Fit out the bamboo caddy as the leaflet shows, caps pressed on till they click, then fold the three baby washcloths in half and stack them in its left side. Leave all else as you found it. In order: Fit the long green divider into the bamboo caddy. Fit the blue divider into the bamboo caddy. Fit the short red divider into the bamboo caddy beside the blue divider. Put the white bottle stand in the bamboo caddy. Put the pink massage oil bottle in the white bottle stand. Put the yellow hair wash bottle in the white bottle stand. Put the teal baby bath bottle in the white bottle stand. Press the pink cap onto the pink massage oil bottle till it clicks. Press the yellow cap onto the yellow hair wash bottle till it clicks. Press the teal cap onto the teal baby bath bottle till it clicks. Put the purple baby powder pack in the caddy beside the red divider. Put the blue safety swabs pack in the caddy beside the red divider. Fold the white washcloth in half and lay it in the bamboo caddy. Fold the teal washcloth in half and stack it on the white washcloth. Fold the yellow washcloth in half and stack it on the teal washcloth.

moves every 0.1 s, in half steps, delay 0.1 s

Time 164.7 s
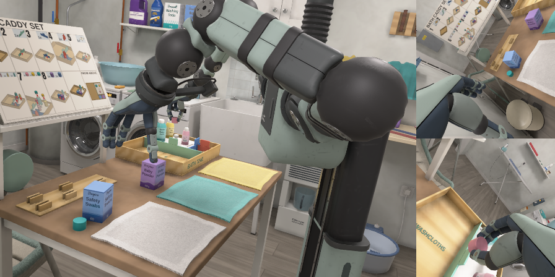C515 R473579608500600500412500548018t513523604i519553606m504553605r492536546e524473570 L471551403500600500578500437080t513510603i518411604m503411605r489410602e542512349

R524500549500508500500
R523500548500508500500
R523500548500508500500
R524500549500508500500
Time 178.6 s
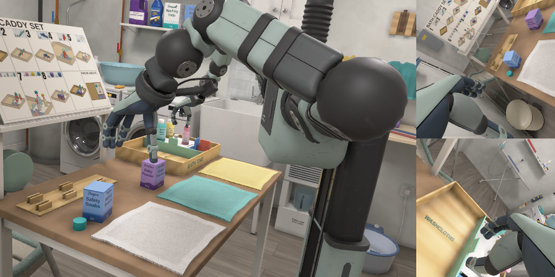C515 R479583602500600501413499550045t512511604i520568605m505568605r492534555e518473565 L471551403500600500578500437080t513510603i518411604m503411605r489410602e542512349

R491502432497494501500
R491502432498494499500
R491504432500492500500
R490506431500492500500i500501500m500501500
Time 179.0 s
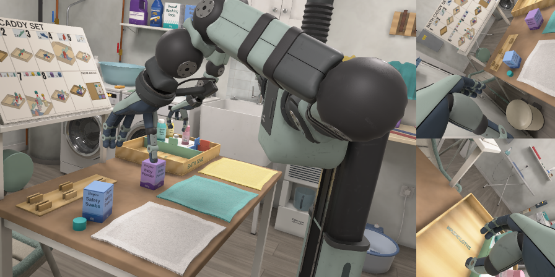C515 R477584586500600500411500545045t512510604i520568605m505568605r492534555e515471558 L471551403500600500578500437080t513510603i518411604m503411605r489410602e542512349

R489510436500492500500
R488512442500494500500
R491512453500496500500
R493512461
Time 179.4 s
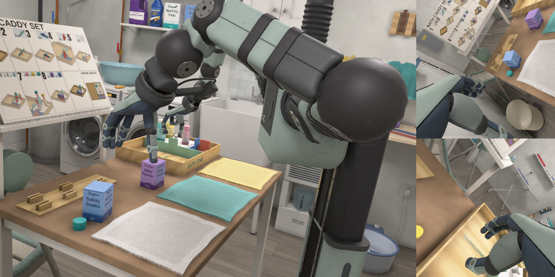C515 R474586573500600501409500541046t512510604i520569605m505569605r492534555e510471551 L471551403500600500578500437080t513510603i518411604m503411605r489410602e542512349

R493514465500498500500
R492514467
R492516467499498502500
R492518467
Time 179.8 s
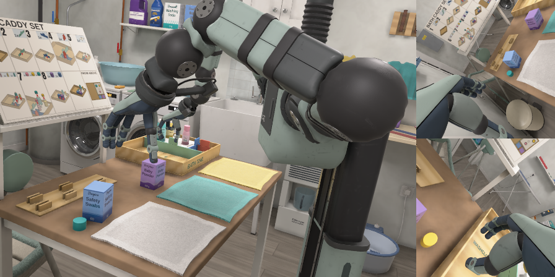C515 R472589565500600501408500540046t512510604i520569605m505569605r492534555e505473544 L471551403500600500578500437080t513510603i518411604m503411605r489410602e542512349

R491518469500498500500
R491518469
R492516470500498500500
R495514474
